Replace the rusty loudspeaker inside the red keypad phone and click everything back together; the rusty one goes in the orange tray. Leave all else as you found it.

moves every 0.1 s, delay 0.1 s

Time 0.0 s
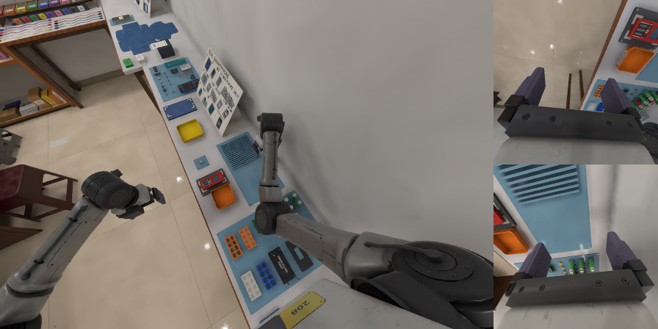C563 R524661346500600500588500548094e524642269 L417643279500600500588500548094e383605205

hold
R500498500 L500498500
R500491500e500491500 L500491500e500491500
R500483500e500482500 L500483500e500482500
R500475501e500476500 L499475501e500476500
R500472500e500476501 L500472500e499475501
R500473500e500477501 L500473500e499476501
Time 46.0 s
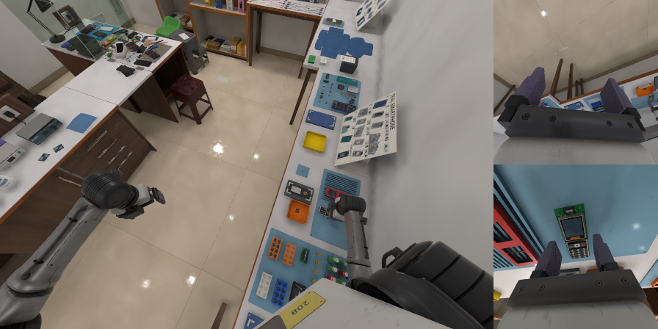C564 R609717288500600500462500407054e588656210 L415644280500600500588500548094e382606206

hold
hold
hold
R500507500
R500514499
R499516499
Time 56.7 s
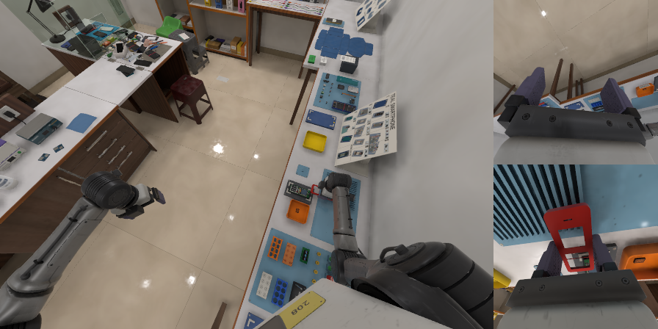C564 R599714314502600504463504407051e585660233 L415644280500600500588500548094e382606206

R450501505502500500500
R455500506502500500500
R461500504502500500500
R472500503
R482500502
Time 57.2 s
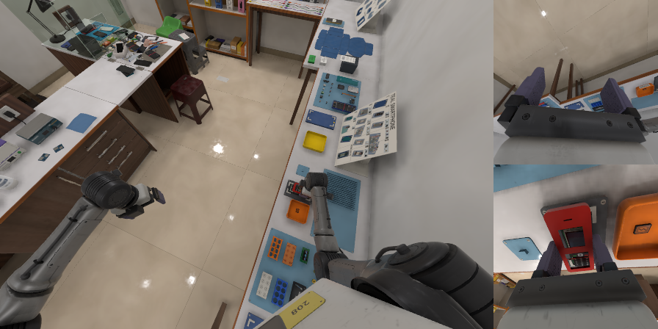C564 R576715317502600507463507408051e572662232 L415644280500600500588500548094e382606206

R493500501
hold
hold
R500504500
R500507501500500499500
R500509501
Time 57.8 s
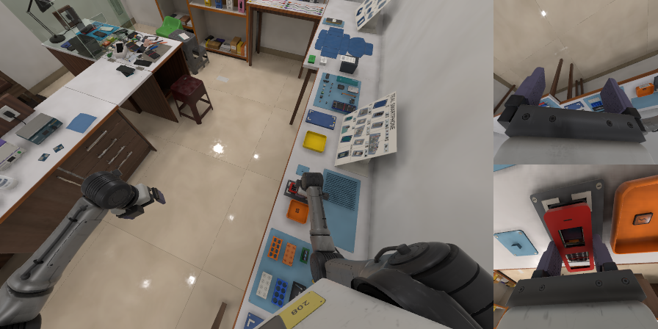C564 R573715317502600507463508408051e569662232 L415644280500600500588500548094e382606206

R500508501
R500505502
R501501503
R501500502496500502500
R501501501493500503500
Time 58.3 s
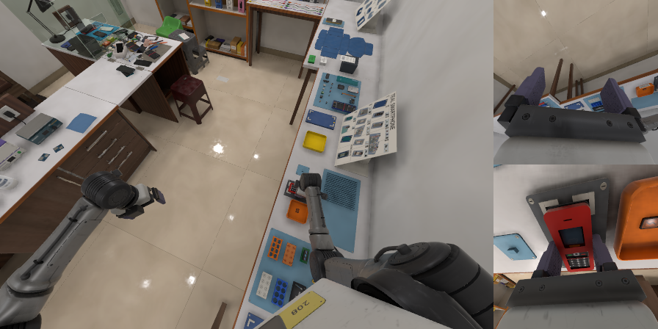C564 R573718318503600507463508408051e568662234 L415644280500600500588500548094e382606206

R500502501494499502500
hold
hold
hold
hold
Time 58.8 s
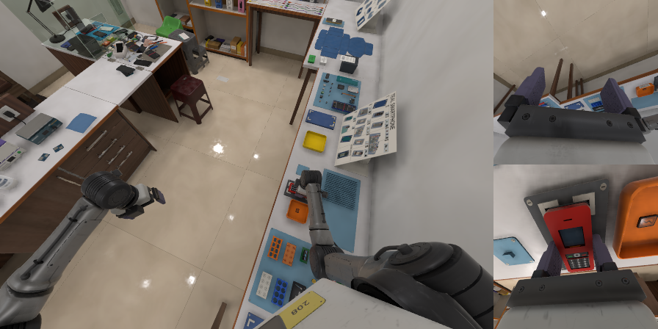C564 R573719318501600500463500407051e569662237 L415644280500600500588500548094e382606206

R500503501
R500505500
R500507500
R500509500
R500510500
R500509500500500500500
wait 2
R500505500
R500501500500500500515e504500499
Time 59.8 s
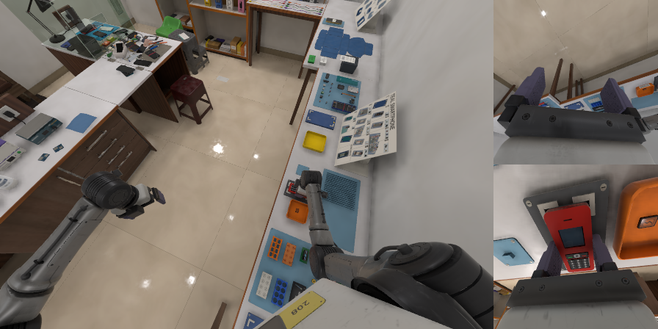C564 R573719318500600500463500407051e569662237 L415644280500600500588500548094e382606206

R500500500
hold
hold
hold
hold
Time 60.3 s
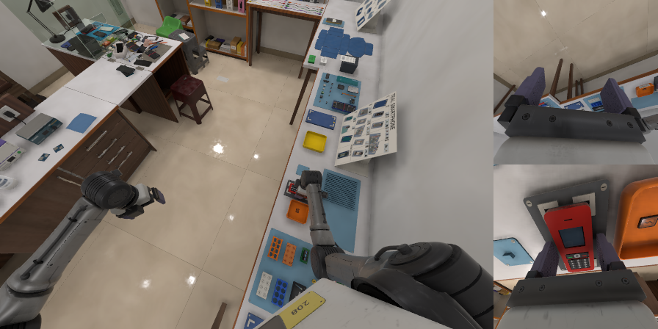C564 R573719318500600500463500407066e570662237 L415644280500600500588500548094e382606206

hold
hold
R500493500
R500484500500500500528
R500471500
R500463500
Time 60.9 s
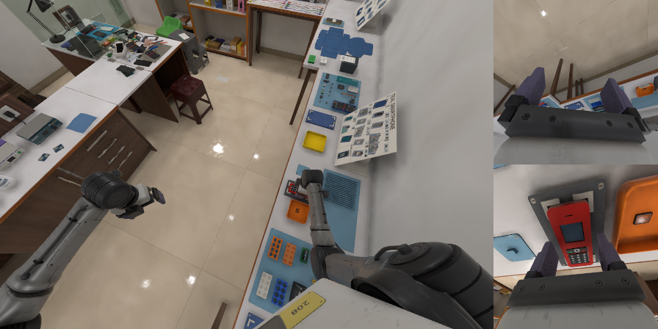C564 R573715318500600500463500407066e570662237 L415644280500600500588500548094e382606206

R500460500
R500464500
R500474500
R500484500
R500493500e504500501
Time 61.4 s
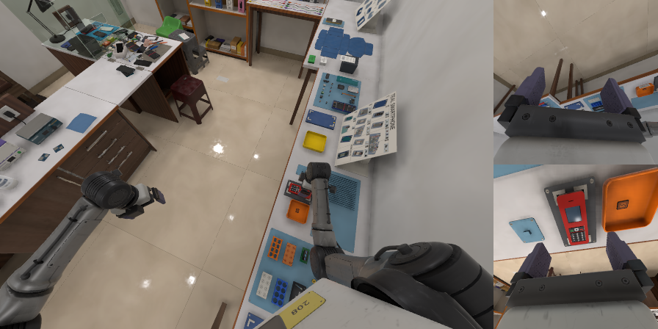C564 R573698318500600500463500407094e569662236 L415644280500600500588500548094e382606206

hold
hold
hold
hold
hold
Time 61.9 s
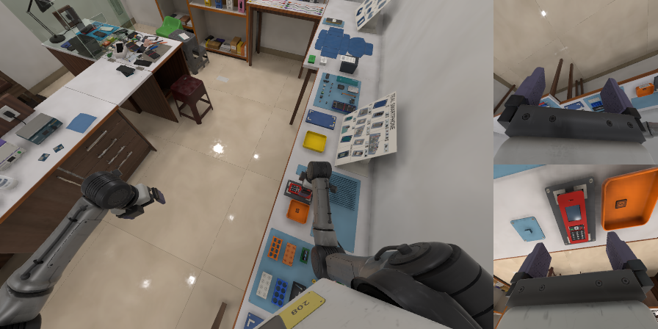C564 R573697318500600500463500407094e570662237 L415644280500600500588500548094e382606206

hold
hold
hold
hold
hold
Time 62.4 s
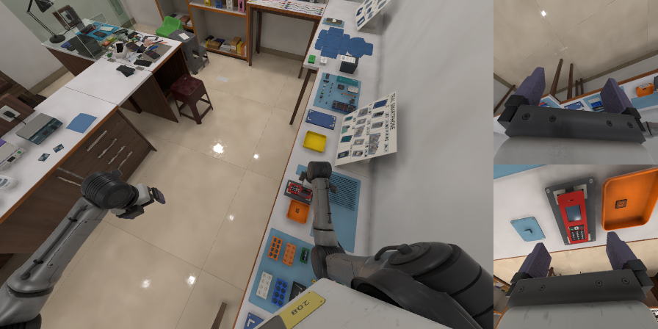C564 R573697318500600500463500407094e570662237 L415644280500600500588500548094e382606206

done
